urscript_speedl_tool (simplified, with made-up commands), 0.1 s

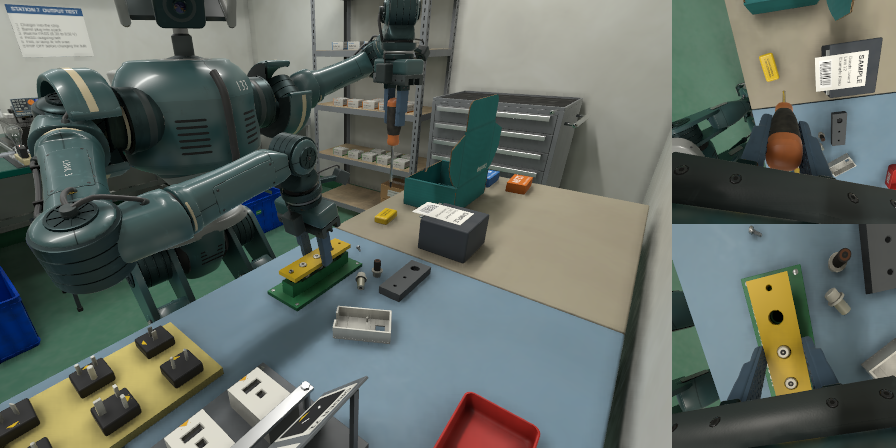R -41 353 601, 14 98 17, 77 1 -64, 41. L 128 142 826, -1 100 -1, 49 0 -87, 29. Base. Camera 413, 0 43 90, 100 1 0

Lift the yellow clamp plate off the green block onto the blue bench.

right: speedl(in_tool([-0.002, -0.003, -0.020, 0.00, 0.00, 0.00]), a=5)
right: rq_move(182)
left: speedl(in_tool([0.000, 0.000, 0.000, 0.00, 0.00, 0.00]), a=5)
left: rq_move(255)
set_base([0.000, 0.000, 0.00])
